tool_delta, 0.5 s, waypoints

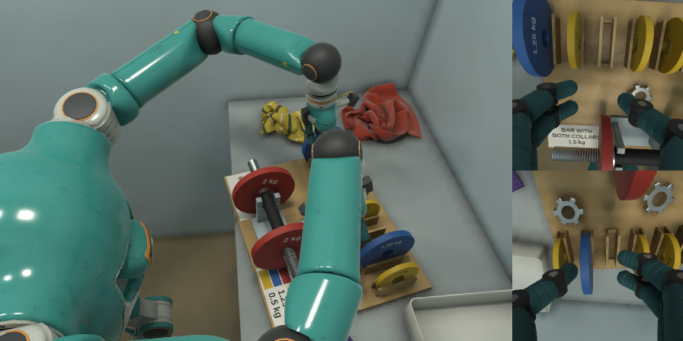R 177 640 415, 28 96 9, -30 -1 95, 39, tips 0 -29 145, 12 28 147, -12 28 147. L 140 644 626, 12 99 5, 29 1 -96, 39, tips 0 29 145, 12 -28 146, -12 -28 146. Base. Camera 826, -1 76 66, 100 1 0

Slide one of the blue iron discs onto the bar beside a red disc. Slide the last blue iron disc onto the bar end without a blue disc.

R425479543501504500499t500499500i500500500m500500500 L556404524499515499499t500501500i500500500m500500500 B500500500
